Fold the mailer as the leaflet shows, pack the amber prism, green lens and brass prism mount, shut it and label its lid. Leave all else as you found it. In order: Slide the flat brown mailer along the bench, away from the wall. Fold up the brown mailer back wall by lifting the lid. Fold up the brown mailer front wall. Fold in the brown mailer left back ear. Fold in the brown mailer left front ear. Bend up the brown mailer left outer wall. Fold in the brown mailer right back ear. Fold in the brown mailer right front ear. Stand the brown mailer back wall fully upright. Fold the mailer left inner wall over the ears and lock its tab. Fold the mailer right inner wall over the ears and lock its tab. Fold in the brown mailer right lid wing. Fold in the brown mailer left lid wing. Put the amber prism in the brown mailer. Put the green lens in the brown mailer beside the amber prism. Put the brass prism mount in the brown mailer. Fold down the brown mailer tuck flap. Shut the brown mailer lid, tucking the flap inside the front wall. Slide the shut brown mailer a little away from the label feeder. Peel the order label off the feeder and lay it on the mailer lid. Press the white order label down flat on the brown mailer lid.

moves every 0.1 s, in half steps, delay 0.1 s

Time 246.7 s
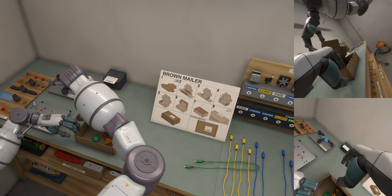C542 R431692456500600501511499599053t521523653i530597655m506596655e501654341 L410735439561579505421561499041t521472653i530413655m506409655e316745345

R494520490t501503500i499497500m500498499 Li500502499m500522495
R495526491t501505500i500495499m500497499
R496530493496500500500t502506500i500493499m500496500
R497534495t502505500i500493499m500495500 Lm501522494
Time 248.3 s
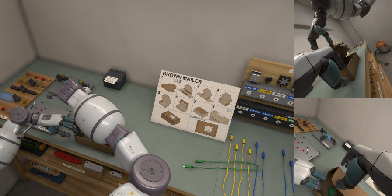C542 R429701450500600505512495599050t521518654i530587655m506589655e505660337 L410735439561579505421561499040t521472653i530412654m505410655e316745345

R506510510506500499500t500504500m500499500
R506512510508500498500t501509498i500493498m500497499
R506512515511500499500t502522495i500485496m500493497
R506514515512500500500t503534490i500477493m500488496e508506491
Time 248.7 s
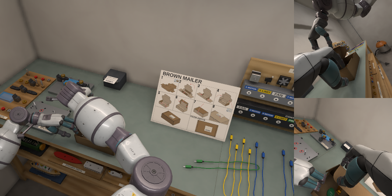C542 R429702450501600510511490599038t521526653i530583654m506585654e506661336 L410735440561579505421561499041t521472653i530412654m507410655e316745345

R509512516513500499500t503527493i500482495 Lm500525492
R510512517513500499500t501516495m500494499 L503542501493502511500
R509518516512500498500t500509498i499490497m500496500 Lm500526492
R509520516512500498500t500506499i499492498m500498501 L501542502
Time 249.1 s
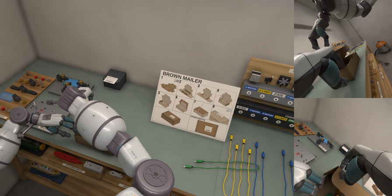C542 R430702452501598519512481598008t523545649i530572652m506574651e508662334 L410735439561579505421561499040t521472653i530412654m505411654e316744345

R509522516512500498500t499502501i500494500m500500502
R509524516512500498500t499499502i500497501
R511528515512500498500t499494502i500501501m500503502 Lm502526492
R512530516512500498500t499493502i500502501
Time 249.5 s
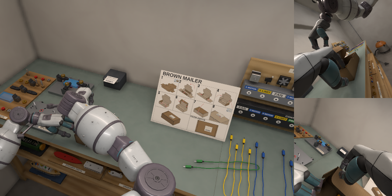C542 R431702454503596528512472595008t523544651i530570653m506574653e509665333 L410735439561579505421561499040t521472653i530412654m505411654e316744345

R510524517511500499500
Rt499497501i500501500 Lm501527492
R503514510t499497500m500501500
Ri500501500 Li500500501
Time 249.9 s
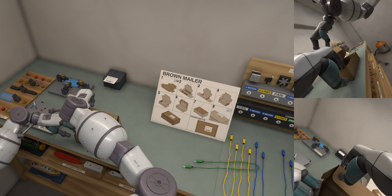C542 R432703455504594533512466593017t523537652i530574654m506576654e510667332 L410735440561579505421561499040t521472653i530412654m506411654e316745345

R502510508496500500500t499499500
R501502511487500501500t500502500i500499500m500499500
R501494511480500502500t500501500i500499500m500499500e489468518
R500490512479500503500i500499500m500501500e489464520
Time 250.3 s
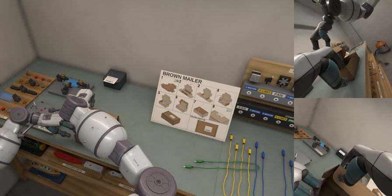C542 R432703455503596528512472595021t523535652i530576655m506576654e508664334 L410735439561579505421561499040t521472653i530412655m506411654e316745345

R499488510479500503500t500501500i500499499m500502500
R498490508479498503500t500501500i500500499m500503500 Li499500499m501527492
R500482512480498502500t500499500i500501499m500503500
R503476517485500502500t499494500i500508500m500508501
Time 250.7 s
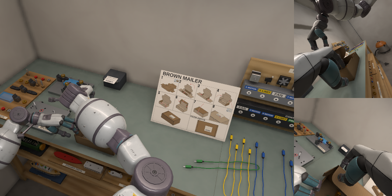C542 R431700455501599513512487598023t523534653i530577654m506578654e505658338 L410735440561579505421561499040t521472653i530412654m506411654e316745345

R505464525491500501500t499496500i500506500m500504500
R507454533t499493500i500508500m500506500
R510442538502500499500t499493500i500508500m500507500e488462511
R514430545511502499500t499490500i500510500m500510500e492460509
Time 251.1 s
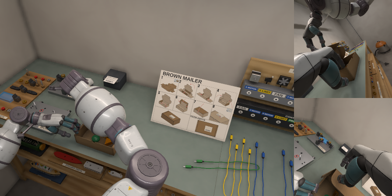C542 R432690459501600508511492599036t522528653i530585654m506585654e502652341 L410735440561579505421561499040t521472653i529412654m506411654e316745345

R513442539512500498500t500489500i500511500m500511500 Lm501528491
R508476523t500489500i500511500m500511500
R504498511503500501500
Rt500497500
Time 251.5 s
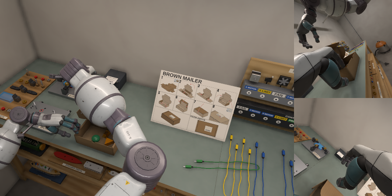C542 R434680464502599514511486598063t521516653i530599654m506599654e501648342 L410735440561579505421561499040t521472653i529412654m506411654e316745345

hold
hold
R500508507
R501510509
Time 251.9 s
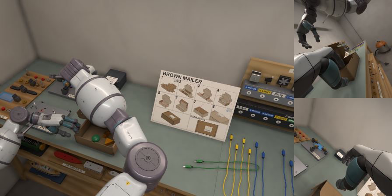C542 R434680464501599514512486598066t521514653i530601654m506601654e501649342 L410735440561579505421561499040t521472653i529412654m506411654e316745345

R500512512
R500512512
hold
hold
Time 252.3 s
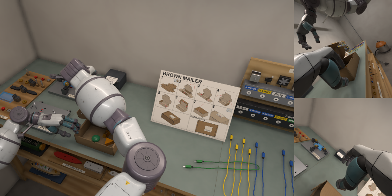C542 R434681465501599514512486598066t521514653i530601654m506601654e501649342 L410735440561579505421561499040t521472653i529412654m506411654e316745345

hold
R524508493504486507500t500499500i500502500m500502500 L503518501
R546512480507472512500t500498500i500503500m500504500 L498492504t500503500i501497500m501525492
R562516471510468517500 L474464508t500506500i501494500m501518493
R558510469511466519500m500502500e569534428 L449442515t500509500i500491500
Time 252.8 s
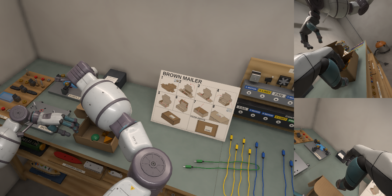C542 R439682463494598517500483598070t521513653i530603654m506603654e511655333 L410733440559581503419559498033t521474653i530410654m507430649e314743348

R555510466510464517500e563530429 L439428526495502503500t500511500i500490500m499477505
R553508467510464517500 L450434533491506501500t500511500i500490500m499471507
R556516468510466517500 L486446547485512502500m499474506
R560516472511466519500 L523446561478518501500m500482502
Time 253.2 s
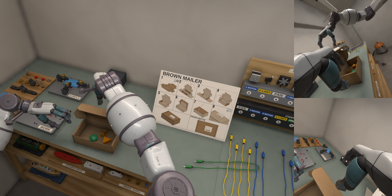C542 R450684456478595521478474594071t521512653i530604654m506604654e522661320 L399719446558582498418558498062t521486653i530398654m506409653e311734359

R560516472509466520500 L545446562473522502500
R559516471509466520500 L548446560471522503500m500494500
R557512470510466517500 L546444561473522502500
R554514469510466517500 L549448557475520501500
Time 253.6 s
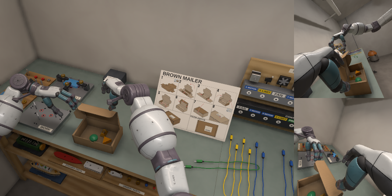C542 R462685450461590521461463584071t521512653i530604654m506604654e526672311 L407707458555579473418557499072t521489653i530396654m506396654e325713380

R553514472510466517500 L561472534482514501500
R555516471508464518500e486540499 L568496510492506502500
R555514471508464518500e482532508 L546508496497500502500
R551512473510466517500e478524517 L517504497
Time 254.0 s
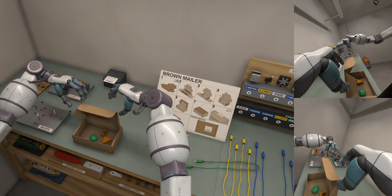C542 R472687443446583516446451569071t521512653i530604654m506604654e524681310 L420701463551576459417556501072t521489653i530396654m506396655e337701388

R543518475509466516500e472518528
R533526481508468514500e469514534 L497504502502500499500
R509552492503480510500e473520525
R491568501500492504500e479526512
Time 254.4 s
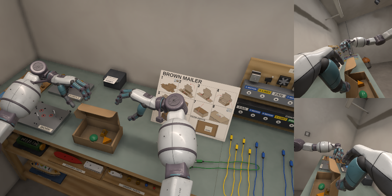C542 R480691438435575509439441552071t521512653i530604654m506604654e518685315 L420701463551576460417556500072t521489653i530396654m506396655e337701387

R488550502
hold
hold
L499502498
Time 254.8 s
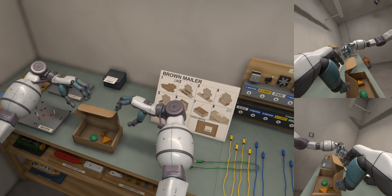C542 R478699439434575508439440551071t521512653i530604654m506604654e517687316 L420701463551576460417556501072t521489653i530396654m506396655e337701387

hold
hold
R500500500
R500498496 L500502500
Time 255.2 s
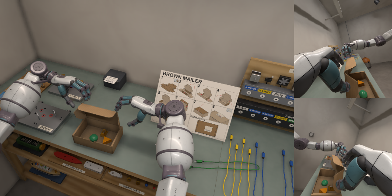C542 R478699439434575508438440551071t521512653i530604654m506604654e517687316 L420701463551576460417556500072t521489653i530396654m506396655e337701387

R500496496 L498504501
hold
hold
R500502500
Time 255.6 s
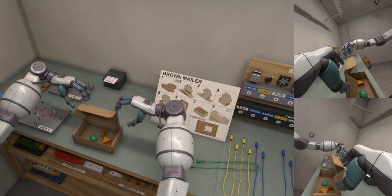C542 R478698438434575508438440551071t521512653i530604654m506604654e517687315 L420702463552576460417556501072t521489653i530396654m506396655e337701387

hold
R500502496 L500500496 B501500500
R498500492 L498500492 B504500500
R495500487 L495502487 B507500500
R493502483 L493502483 B510500500
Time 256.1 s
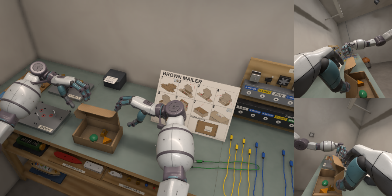C542 R478698438434575508438440551071t521512653i530604654m506604654e519688315 L420701463552576460417556501072t521489653i530396654m506396655e337703388

R493504479 L493504479 B513500500
R493502476 L492502477 B514500500
R492502477 L492500477 B514500500
R493502479 L493500479 B512500500
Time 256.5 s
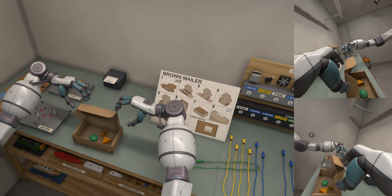C542 R478699438434575508438440552071t521512653i530604654m506604654e523690315 L420702463551576460417556500072t521489653i530396654m506396655e336709390

R494500481 L494500481 B510500500
R494498485 L495500487 B507500500
R498498492 L498500492 B504500500
hold
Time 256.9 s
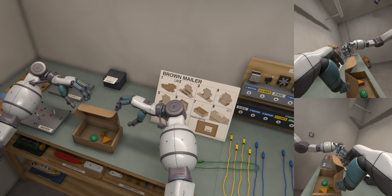C542 R478699438434575508438440551071t521512653i530604654m506604654e526691315 L420702464552576460417556500072t521489653i530396654m506396655e335711391

L499498498
hold
hold
hold
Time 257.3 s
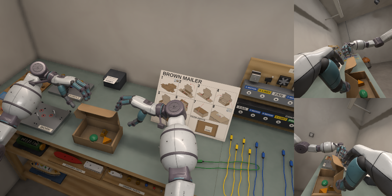C542 R479698438434575508438440551071t521512653i530604654m506604654e526691315 L420702463552576460418557500072t521489653i530396654m506396655e335711391

R497502502 L501502497
R483506510498496501500 L502506483500492496500
R466514517497492502500 L506512467499486494500
R455518521495492503500 L517518465499490494500
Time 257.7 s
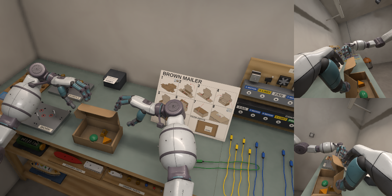C542 R475700440433574505438440550071t521512653i530604654m506604654e523692318 L421703460555574462419558496072t521489653i530396654m506396655e334717387

R455518519497494502500 L531516473
R456518511 L541512479502500499500
R457520506e491510505 L543506482
R453510506502500499500 L528500489502500499500
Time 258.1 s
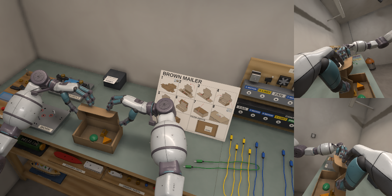C542 R465704443432574502437441550072t521512653i530604654m506604654e519694322 L429705455557574464420559495073t521489653i530396654m506396655e336722383

R454502508503500498500 L510500494t500499500
R466502505
R487502501504500500500t500500501 L499502498502500499500
R495508487514498497500 L499508487514502497500t501497501
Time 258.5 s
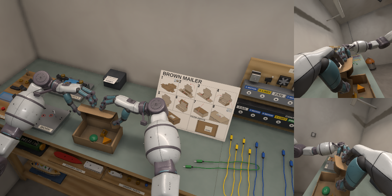C542 R459704444433574503436440548073t521511653i530604654m506605654e517695323 L430705455557574464420560496073t521490653i530396654m506396655e337722383

R492514474525496491500t500501501 L496514472527504494500
R490518467530496488500 L492518466533504493500
R487522466530496488500t500501500i500499500m499499500e518522455 L489518465533504493500t500498500
R488528463530496488500t500504499i500496500m500498500 L487524466533504493500
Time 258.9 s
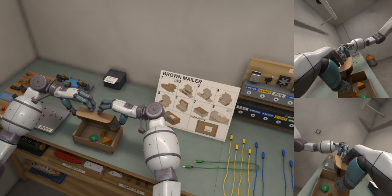C542 R457707438439577517430437534074t522510654i530604654m506606654e521700315 L428708449560578479423563512072t522488654i530396654m506396655e333729377

R492534461530496488500t500506499i500495500 L485530465530504492500i500500501
R497538463520494491500 L481534467518504495500t499499499
R502538464509494495500 L480536472508506498500
R506538467502496499500 L477534476502506499500
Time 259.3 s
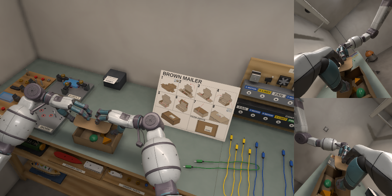C542 R456713430443577527426437522069t521515653i530600654m506608654e523705306 L424715442562577490426563524072t521488653i530394655m506396655e328736369

R509538467497496499500t500501500i500499500 L478532478500504500500i499502500
R507524480t500502500i500498500m500493500 L485520486i499503500
Rt500501500 L495506496
R499500498i500499500 L500502500498502501500t500500501i500501500
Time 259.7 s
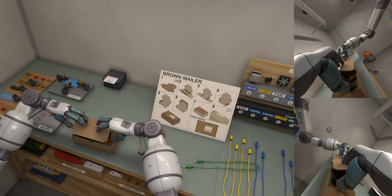C542 R457718426442577526425437521066t521515653i530598654m506605655e523707302 L421719439562577489426563525071t521487653i529397655m506396655e325738365

Li500499500
R500502500 Lt500501500
L500500500
hold
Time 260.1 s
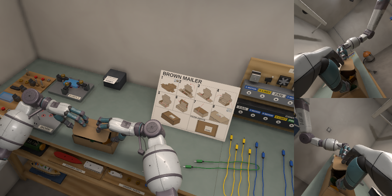C542 R457718426442578525425437521066t521515653i530598654m506604655e523707302 L421719439562578488426563525072t521488653i529396655m506396655e325738366

L500498500
Rt500500501
hold
hold
R513470490499502498500t500506500i500497500m500496500e519480489
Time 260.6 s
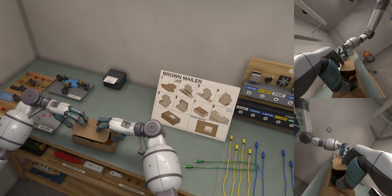C542 R457718426442578525425437521066t521515654i530598654m506603655e524707302 L421719439562578488426563525072t521488653i529396655m506396655e325738366

R521442481498508497500t500506499e534464476
R516442479492518491500t500506499i500496500m500497500
R497466483486526487500t500506499i500495499m500496499
R488476486486528487500t500499500i500499500m500499500 Li501501499
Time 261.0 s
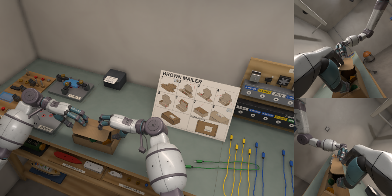C542 R460709423449582527424442531056t521521653i530594654m506600655e531699296 L421719439562577488426563525073t521488653i529395655m506396655e325738366

R489484493492520493500t500502500i500498500m500496500
Rt500503501i500497501m500496501 Li501502499
R501500502500500500500m500495500
Rt500504500i500497500m500495500 Li500501500m500501500
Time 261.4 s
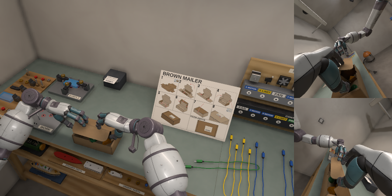C542 R459707421456585528426448543049t522524653i530591655m506595655e534696293 L421719439562577488426563525073t521488653i530396654m506395655e325738366

R500500500t500505499i500496499m500497499
Rt501516497i500489498m500494499 Li499501501
Rt499500500i500501500m500498500
Rt499496501 L500500500
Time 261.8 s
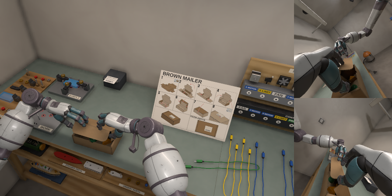C542 R459707421456585528426448542032t522534652i530583653m506589654e534696293 L421719439562577488426563525072t521488653i530396654m506395655e325738366

R499498498498504497500i500506501
R495492496495510496500
R491484492491518492500
R483480487486526487500
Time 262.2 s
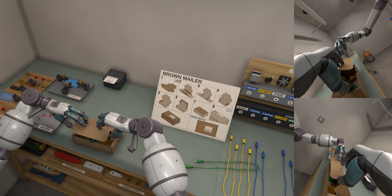C542 R458706421459587528427451547042t521527653i530589654m506589654e536692292 L421719439562577488427563525072t521488653i530396655m506396655e325738366

R484476488487530485500
R482478489487532485500
R483484494485532486500
R483486498486532487500
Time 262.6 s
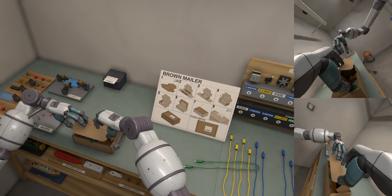C542 R455702418475593525435464567042t521527653i530589654m506589654e540682292 L421719439562577488427563525072t521488653i530396655m506396655e325738366

R484492504487532489500e500472528
R483498510486534492500
R482504517487534494500
R482510522488534495500
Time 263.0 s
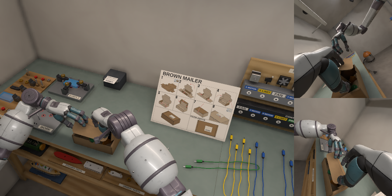C542 R452701419487597520451477584042t521527653i530589654m506589654e539678299 L421719439562577488427563525072t521488653i530396655m506396655e325738366

R484514525488536495500
R485516527487536494500
R485516530487536494500
R483518531488536495500 Lm501501499
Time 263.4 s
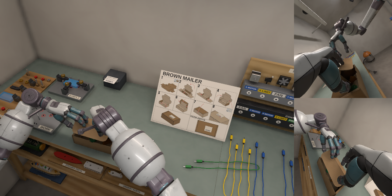C542 R450704424495599513474486596042t521527653i530589654m506589654e533680310 L421719439562577488426563525072t521488653i530396655m506396655e325738366

R485522527488530495500e468502553
R490524522491524496500e472500544 Li500500499
R496530516494516497500
R499538510 Lm500501500
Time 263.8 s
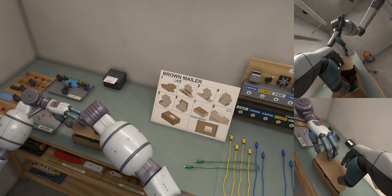C542 R447708429499600506494494600042t521527653i530589654m506589654e528681319 L421719439562577488426563525072t521488653i530396654m506396654e325738366

R501530506
Lt500499500i500501501m500501501
Rt501500500 L490484519500500504500t500495500m500504501
L477462548499500510500m500505500
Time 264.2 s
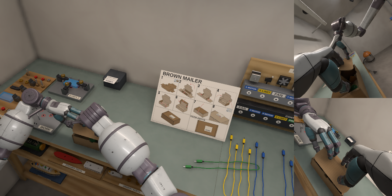C542 R447713430500600505495495600042t521527653i530589654m506589654e527683319 L421719439562578488426563525072t521488653i530396654m506396654e325737367

L484456581498500517500t500495500m500505500
L508472599497498527500t501492500i500506500
L530486605497498534500t500501500i500500499m499500500
L539492600497498539500t500500501i500502500m499500500
